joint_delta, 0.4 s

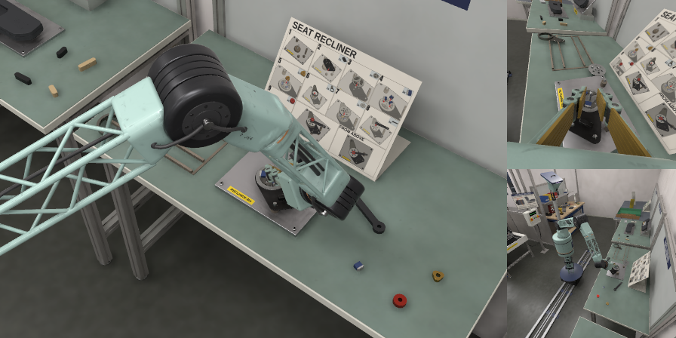R joints 59 63 86 66 59 32, 706 -611 993, 66 43 -62, 59 -80 7, 28. Torso joints 294. Base. Camera -339 -709 2242, 63 10 -77, 16 -99 0

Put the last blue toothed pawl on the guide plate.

R484483435317498382514 B500500500
